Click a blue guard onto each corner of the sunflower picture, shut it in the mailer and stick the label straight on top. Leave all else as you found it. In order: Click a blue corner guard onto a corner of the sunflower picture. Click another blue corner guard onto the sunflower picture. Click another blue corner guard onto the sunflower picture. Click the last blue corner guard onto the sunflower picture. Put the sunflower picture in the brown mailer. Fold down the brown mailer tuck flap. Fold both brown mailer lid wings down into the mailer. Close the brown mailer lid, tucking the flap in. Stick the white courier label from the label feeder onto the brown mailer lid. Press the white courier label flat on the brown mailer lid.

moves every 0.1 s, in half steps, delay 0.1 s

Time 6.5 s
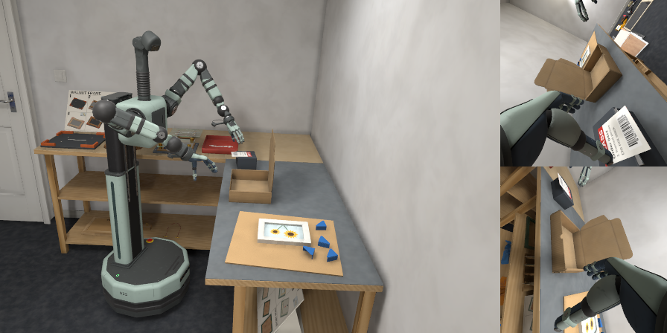C522 R459670626532594486577482561081t513490603i518589604m503590605r489590602e366595596 L492671751535594495463518591081t513510603i518411604m503410605r489410602e431576801

B526455488
B530450486
B533446484
B535442484
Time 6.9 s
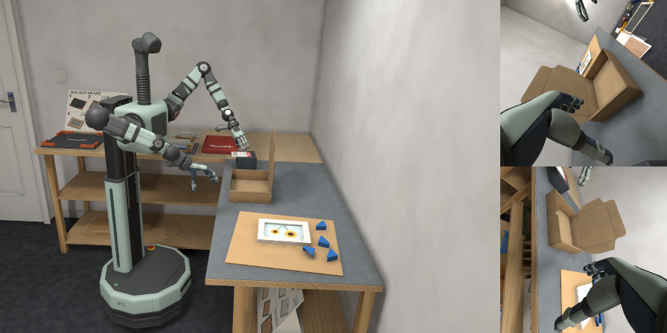C522 R462671595532594485580482557081t513490603i518589604m503590605r489590602e368595569 L500671719534594494467518593081t513510603i518411604m503410605r489410602e442576771

B535440484
R498500497 B535441484
B534442484
B532446485
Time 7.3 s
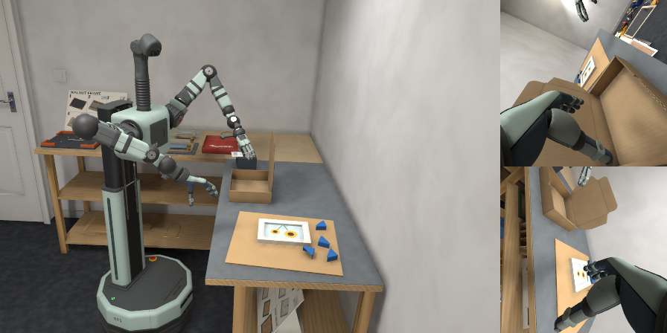C522 R464671562531594484582482554081t513490603i518589604m503590605r489590602e369595541 L508671684534594493471517594081t513510603i518411604m503410605r489410602e452576739

B529451486
B526457487
B521464490
B517472492
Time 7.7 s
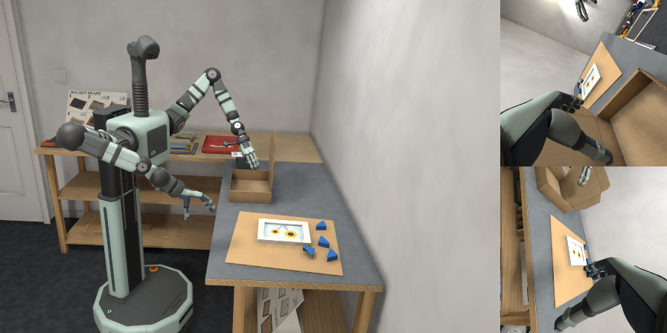C522 R464671537530594483584482551081t513490603i518589604m503590605r489590602e368595520 L512671657534594492475517595081t513510603i518411604m503410605r489410602e458575715

B511481495
B506491497
B503495499
B507491498
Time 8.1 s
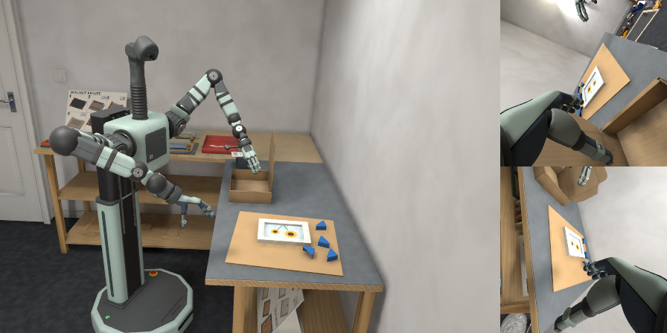C522 R463671530530594483585482550081t513490603i518589604m503590605r489590602e367595514 L513671650534594491476518595081t513510603i518411604m503410605r489410602e460576708

B514483495
B522474492
B528466490
B533459489
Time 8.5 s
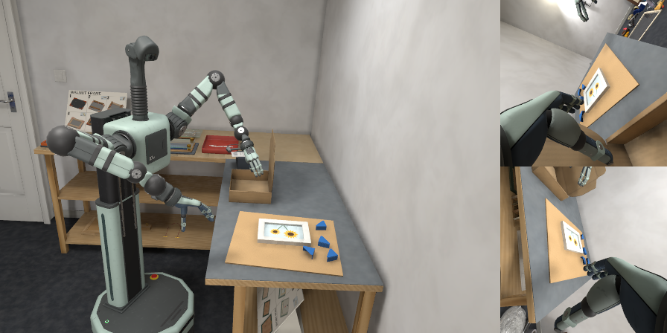C522 R465671517530594482586482548081t513490603i518589604m503590605r489590602e369595502 L517671636534594490478518596081t513510603i518411604m503410605r489410602e466576693

B537454487
B540450486
B542447485
B543446485
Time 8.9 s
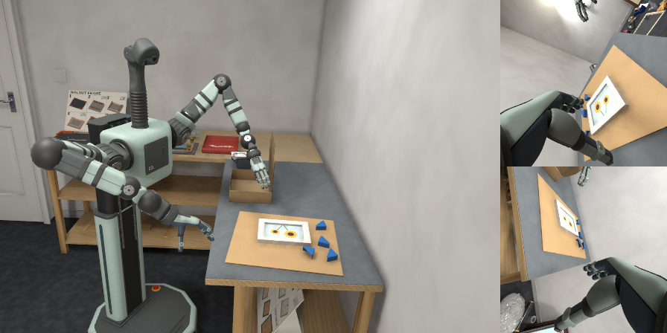C522 R467670488529594481588482544081t513490603i518589604m503590605r489590602e371595477 L524671605533594489482518597081t513510603i518411604m503410605r489410602e475576664

B542446485
B541447485
B539451486
B536455487
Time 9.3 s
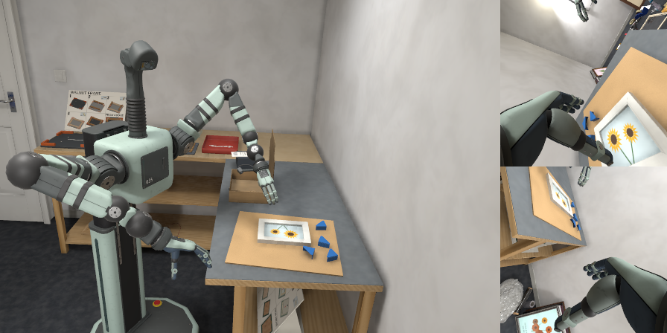C522 R468671456528594480590482541081t513490603i518589604m503590605r489590602e371595450 L530671570533594488486517597081t513510603i518411604m503410605r489410602e483575633

B532461489
B526468491
B520476493
B513484496
